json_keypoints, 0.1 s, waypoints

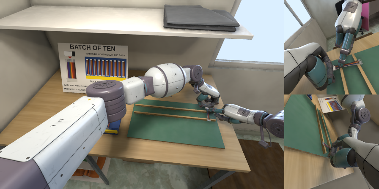R 629 -435 20, 45 -6 -89, 60 76 25, 0, tips 45 96 117, 41 135 150, 8 50 80. L 706 -372 10, -13 -7 -99, -5 100 -6, 0, tips 24 -49 133, 28 -64 135, 9 -54 85. Base. Head 0 46. Camera 199 1 632, 70 0 -71, 0 -100 0
{"right": {"points": [575.0, -428.0, 126.7, 622.8, -443.1, 17.2, 634.9, -427.9, 22.2], "thumb": [44.7, 95.7, 117.1], "index": [40.6, 134.6, 150.2], "middle": [7.6, 50.0, 80.1]}, "left": {"points": [721.3, -364.1, 128.6, 705.6, -361.9, 9.2, 706.6, -381.9, 10.4], "thumb": [24.1, -48.5, 132.8], "index": [28.2, -64.3, 135.4], "middle": [8.8, -54.4, 84.9]}, "base": [0.0, 0.0, 0.000], "head": [-0.001, 0.798]}

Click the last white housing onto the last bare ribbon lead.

{"right": {"points": [581.5, -427.5, 112.1, 624.9, -449.3, 1.9, 637.1, -433.9, 5.5], "thumb": [44.6, 96.6, 117.0], "index": [41.6, 123.6, 153.2], "middle": [7.6, 50.0, 80.0]}, "left": {"points": [719.9, -365.5, 124.5, 703.8, -363.9, 5.2, 704.5, -383.8, 6.5], "thumb": [24.9, -52.1, 131.2], "index": [28.8, -60.9, 133.7], "middle": [8.8, -55.4, 81.9]}, "head": [0.003, 0.800]}
